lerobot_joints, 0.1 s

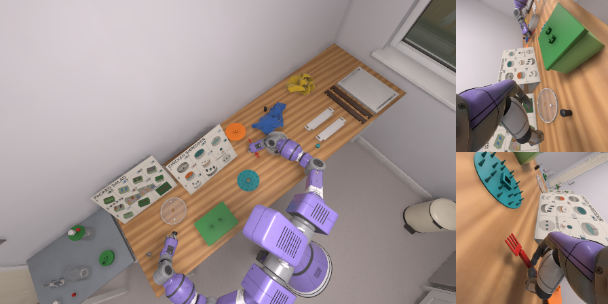R joints 37 61 -16 78 90 -48 -85, 530 -454 34, 43 -25 -87, 51 86 0, 1, tips 18 33 106, 19 54 108, 6 44 66, -10 41 58. L joints 54 51 -9 92 81 -74 -81, 565 335 188, 58 11 -81, -18 98 0, 35, tips 15 -13 124, 15 -81 125, 6 -44 74, -10 -40 66. Torso joints 478. Base. Camera 193 92 1471, 30 -27 -92, -81 -58 -9
{"right_j1.pos": 36.6, "right_j2.pos": 60.7, "right_j3.pos": -16.2, "right_j4.pos": 77.7, "right_j5.pos": 90.5, "right_j6.pos": -47.8, "right_j7.pos": -84.7, "right_grip.pos": 1, "right_thumb_x.pos": 18.0, "right_thumb_y.pos": 32.9, "right_thumb_z.pos": 106.2, "right_index_x.pos": 19.3, "right_index_y.pos": 54.1, "right_index_z.pos": 107.9, "right_middle_x.pos": 6.3, "right_middle_y.pos": 43.5, "right_middle_z.pos": 66.0, "right_ring_x.pos": -9.8, "right_ring_y.pos": 40.9, "right_ring_z.pos": 57.9, "left_j1.pos": 53.6, "left_j2.pos": 51.2, "left_j3.pos": -9.1, "left_j4.pos": 92.0, "left_j5.pos": 81.1, "left_j6.pos": -74.5, "left_j7.pos": -80.8, "left_grip.pos": 36, "left_thumb_x.pos": 15.1, "left_thumb_y.pos": -12.5, "left_thumb_z.pos": 124.4, "left_index_x.pos": 14.7, "left_index_y.pos": -80.6, "left_index_z.pos": 125.3, "left_middle_x.pos": 6.2, "left_middle_y.pos": -43.8, "left_middle_z.pos": 73.9, "left_ring_x.pos": -10.4, "left_ring_y.pos": -40.2, "left_ring_z.pos": 66.2, "t1.pos": 477.6, "forward.pos": 0.0, "left.pos": 0.0, "turn_left.pos": 0.0}

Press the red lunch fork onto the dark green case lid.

{"right_j1.pos": 36.3, "right_j2.pos": 62.6, "right_j3.pos": -15.9, "right_j4.pos": 84.9, "right_j5.pos": 92.6, "right_j6.pos": -52.1, "right_j7.pos": -85.9, "right_grip.pos": 0, "right_thumb_x.pos": 18.0, "right_thumb_y.pos": 34.9, "right_thumb_z.pos": 105.2, "right_index_x.pos": 19.8, "right_index_y.pos": 50.6, "right_index_z.pos": 105.2, "right_middle_x.pos": 6.3, "right_middle_y.pos": 44.6, "right_middle_z.pos": 65.0, "right_ring_x.pos": -9.8, "right_ring_y.pos": 42.4, "right_ring_z.pos": 57.6, "left_j1.pos": 53.6, "left_j2.pos": 51.2, "left_j3.pos": -9.1, "left_j4.pos": 92.0, "left_j5.pos": 81.1, "left_j6.pos": -74.5, "left_j7.pos": -80.8, "left_grip.pos": 36, "left_thumb_x.pos": 15.0, "left_thumb_y.pos": -12.7, "left_thumb_z.pos": 124.4, "left_index_x.pos": 15.1, "left_index_y.pos": -81.1, "left_index_z.pos": 125.3, "left_middle_x.pos": 6.2, "left_middle_y.pos": -43.8, "left_middle_z.pos": 74.0, "left_ring_x.pos": -10.4, "left_ring_y.pos": -40.5, "left_ring_z.pos": 65.9, "t1.pos": 477.6, "forward.pos": 0.1, "left.pos": 0.2, "turn_left.pos": 0.0}
